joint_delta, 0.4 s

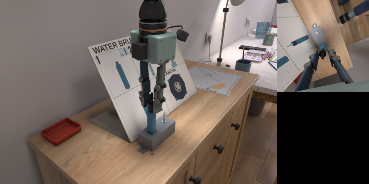R joints -11 20 19 90 -7 71 -48, 476 214 139, 1 0 -100, -98 19 -1, 32. Torso joints 197. Base. Camera 185 617 417, 57 -69 -45, -78 -63 -2

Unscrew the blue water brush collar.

R435495416498532501989499 B500500500
